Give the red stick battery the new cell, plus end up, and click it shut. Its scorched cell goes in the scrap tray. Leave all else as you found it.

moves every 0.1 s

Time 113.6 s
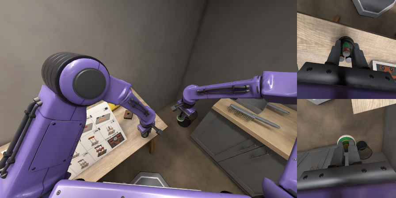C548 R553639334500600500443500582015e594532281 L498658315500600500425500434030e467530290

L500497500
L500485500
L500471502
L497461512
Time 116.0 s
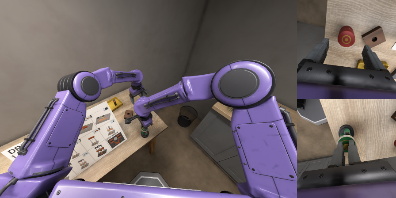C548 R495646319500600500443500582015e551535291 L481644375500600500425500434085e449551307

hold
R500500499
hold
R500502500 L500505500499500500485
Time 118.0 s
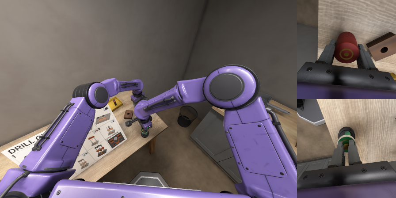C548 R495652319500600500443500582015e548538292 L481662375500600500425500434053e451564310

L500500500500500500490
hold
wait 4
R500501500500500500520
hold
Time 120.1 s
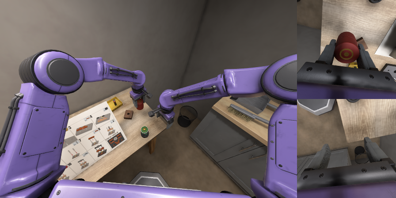C548 R524640327500600500443500582085e576530287 L486634357500600501425501434053e448531297

R563496515e544503487 L516500429e509468470
R560496514 L516500430e510471470
R554497513 L516500431e512474470
R541497509 L513504440e512481476
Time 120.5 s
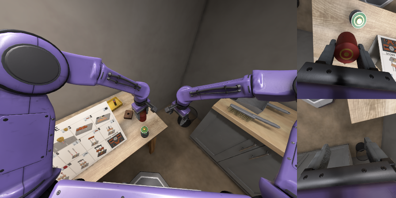C548 R547639332500600500443500582085e590531283 L492634331500600501425501434053e451520286

R523498506 L510510456
L505512473
L502509488
hold
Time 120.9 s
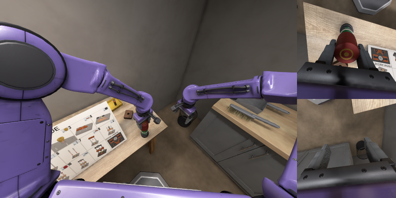C548 R553638334500600500443500582085e594532282 L494637320500600500425500434053e454518283

R499500500500500500500
hold
hold
hold
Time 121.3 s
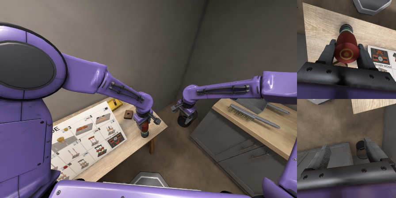C548 R553638334500600500443500582085e594532281 L495637319500600500425500434053e455518283

R500500500 L500506500
L500512501
L500516500
L500516500
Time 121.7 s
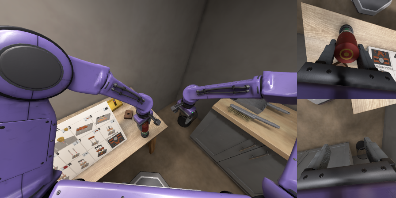C548 R553638334500600500443500582085e594532281 L495639319500600500425500434053e456520284

L500515500
L500514500
L500510500
hold
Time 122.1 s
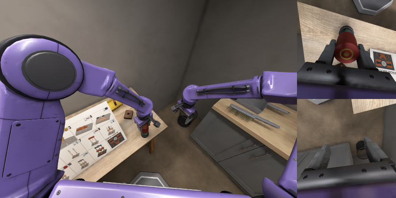C548 R553638334500600500443500582085e594532281 L495645319500600500425500434053e458522286

hold
hold
L500510500
L500519500
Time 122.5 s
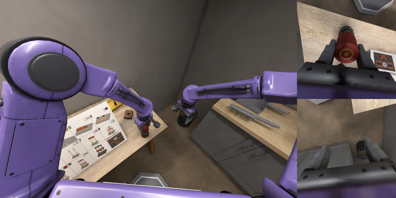C548 R553638334500600500443500582085e594532281 L495647319500600500425500434053e459523287

L500524500
L500522501
L500519500
L500517500
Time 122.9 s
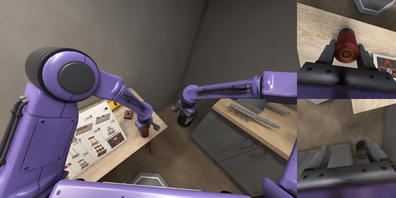C548 R553638334500600500443500582085e594532281 L495654319500600500425500434053e462527289

L500515499
L500513500
L500512500
L500513500
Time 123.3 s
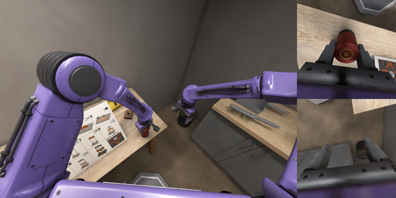C548 R553638334500600500443500582085e594532282 L495657320500600500425500434053e464530292

L500514500
L500513500
L500508500
L500503500
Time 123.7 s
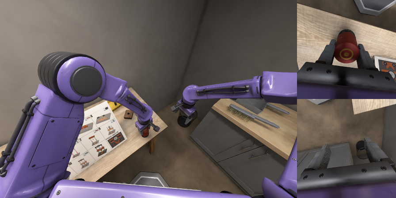C548 R553638334500600500443500582085e594532282 L495658320500600500425500434053e464530292

L500498500e496498500
L500494500
L500490500
L500487499
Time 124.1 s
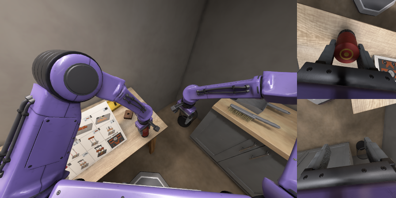C548 R553638333500600500443500582085e594532281 L495656319500600500425500434053e463529290

L500489499
hold
hold
hold
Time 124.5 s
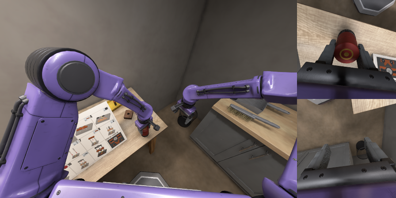C548 R553638334500600500443500582085e594532281 L495654319500600500425500434053e462527290

L500503500
L499506499
L499509499
L500510500500500500532
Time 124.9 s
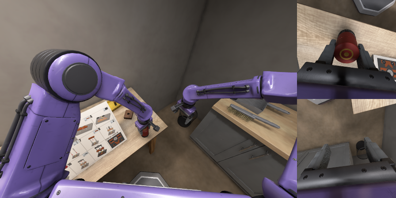C548 R553638334500600500443500582085e594532281 L495656319500600500425500434053e463528291

L500508500
hold
hold
L500498500
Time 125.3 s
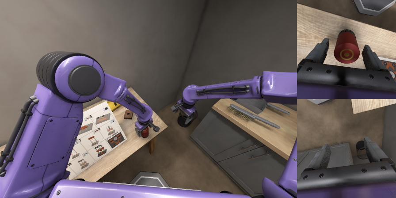C548 R553639334500600500443500582085e594532281 L495658319500600500425500434085e463530291

L500488500
L500475501
L499460502
L497450505
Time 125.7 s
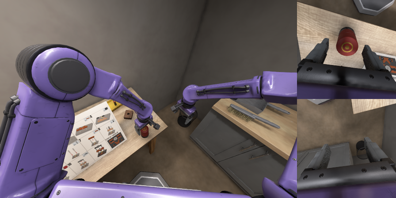C548 R553639334500600500443500582085e594532281 L495649320500600500425500434085e461526288

L493448514e470476485
L488452524e468484491
L486461530e472492497
L487471528e479496500
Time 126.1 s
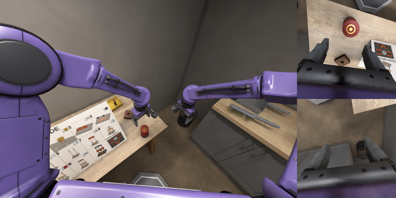C548 R553638334500600500443500582085e594532281 L491633327501600500425500434085e451519285

L491483519
L496492509
L499498502
hold
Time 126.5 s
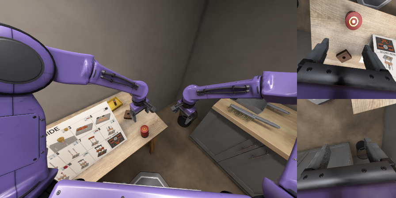C548 R553639334500600500443500582085e594532281 L490630331500600500425500434085e448518285

hold
hold
hold
hold
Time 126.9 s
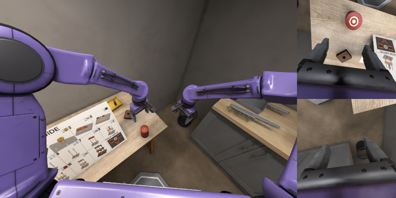C548 R553639334500600500443500582085e594532281 L490630331500600500425500434085e448518285

hold
hold
hold
hold
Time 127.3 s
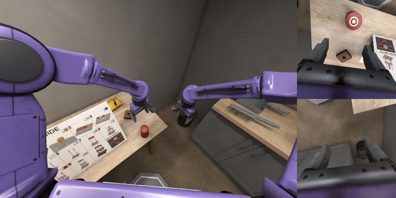C548 R553639334500600500443500582085e594532281 L490630331500600500425500434085e448518285

hold
hold
hold
hold
